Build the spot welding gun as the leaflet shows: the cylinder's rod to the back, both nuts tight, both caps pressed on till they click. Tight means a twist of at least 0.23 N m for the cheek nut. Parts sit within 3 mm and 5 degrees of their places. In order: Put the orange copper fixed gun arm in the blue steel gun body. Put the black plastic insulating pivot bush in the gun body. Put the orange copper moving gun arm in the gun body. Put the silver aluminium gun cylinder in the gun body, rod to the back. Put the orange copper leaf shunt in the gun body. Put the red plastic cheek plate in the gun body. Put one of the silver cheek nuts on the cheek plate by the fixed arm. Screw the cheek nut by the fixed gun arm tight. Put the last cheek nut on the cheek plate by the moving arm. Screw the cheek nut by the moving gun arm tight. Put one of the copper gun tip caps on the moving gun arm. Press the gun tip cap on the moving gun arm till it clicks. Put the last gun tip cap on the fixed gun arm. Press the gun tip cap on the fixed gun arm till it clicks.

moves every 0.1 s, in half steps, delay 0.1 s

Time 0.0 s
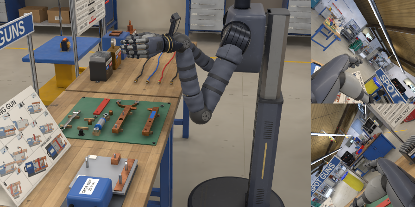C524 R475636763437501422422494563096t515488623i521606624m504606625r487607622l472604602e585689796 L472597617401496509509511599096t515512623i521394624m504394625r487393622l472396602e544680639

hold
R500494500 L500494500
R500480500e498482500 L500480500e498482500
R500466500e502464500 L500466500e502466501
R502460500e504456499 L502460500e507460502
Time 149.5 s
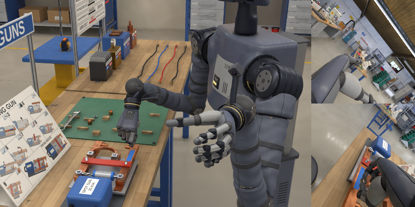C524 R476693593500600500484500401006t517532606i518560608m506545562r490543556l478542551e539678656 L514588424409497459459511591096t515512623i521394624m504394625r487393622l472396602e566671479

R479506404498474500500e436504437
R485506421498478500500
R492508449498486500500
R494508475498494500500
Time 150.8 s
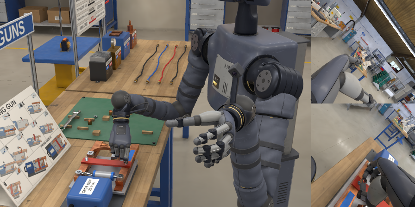C524 R471696573500600500504500400006t516532606i518560608m506545562r490543556l478542551e524679642 L514588424409496459459511591096t515512623i521394624m504394625r487393622l472396602e566671479

R502510501
R500508502
R500508500
R500506500
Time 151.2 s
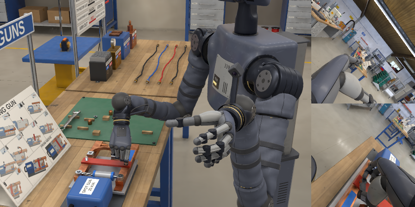C524 R471698573500600500504500400006t516532606i518560608m506545562r490543556l478542551e524679642 L514588424409496459459511591096t515512623i521394624m504394625r487393622l472396602e566671479

R502504500
hold
hold
R500504502500534500500t501505497i502491495
R500504502500570500500e570518481
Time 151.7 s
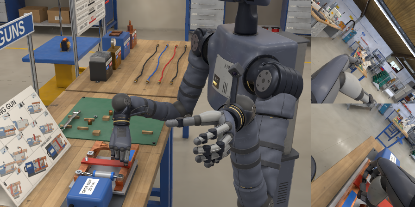C524 R471699573500600500501500400006t516532606i518560608m506545562r490543556l478542551e527680642 L514588424409496459459511591096t515512623i521394624m504394625r487393622l472396602e566671479

R501502504502584500500e573516487
R501502504502584500500e556508503
R501502504500584500500e538502513
R501502504500586500500e532502505
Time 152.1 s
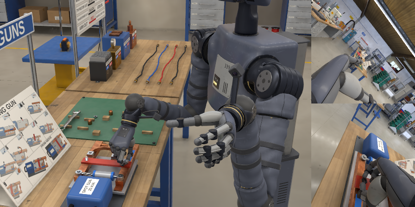C524 R471699573500600500444500417006t517533606i519560608m506545562r490543556l478542551e539682641 L514588424409497459459510591096t515512623i521394624m504394625r487393622l472396602e566671479

R501502504500586500500e518502496
R501502504500584500500e501502494
R501502504500584500500e483500488
R501500504500580500500e471500480
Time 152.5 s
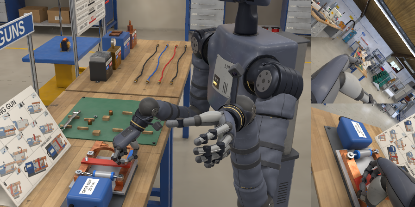C524 R471699573500600500406500466006t517533606i519561608m506545562r490543556l478542551e540682639 L514588424409497459459510591096t515512623i521394624m504394625r487393622l472396602e566671479

R501500504500550502500e478500485
R500500502500518500500
hold
R500500502500500500500
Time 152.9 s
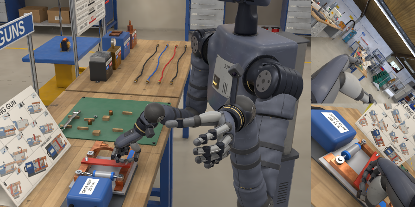C524 R471699573500600500400500496006t518533606i519560608m506545562r490543556l478542551e537683637 L514588424409497459459510591096t515512623i521394624m504394625r487393622l472396602e566671479

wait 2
Rt499504499i501493497
Rt500501499i500497499
Rt500499500i500501500
Rt500498500i500502500
Rt500496501i500504500
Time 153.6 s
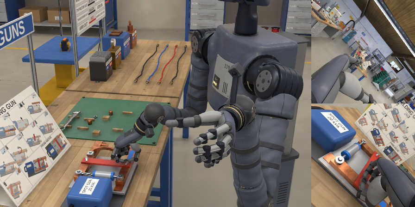C524 R471699573500600500400500496007t518532606i518561608m506545562r490543556l478542551e537683637 L514588424409496459459511591096t515512623i521394624m504394625r487393622l472396602e566671479

Rt500495500i500504500
Rt500495501i499506500m500499505r500498504l500498503
Rt500497500i499504500m500498507r500499503l500499503
Rm500499508r500498507l501498506
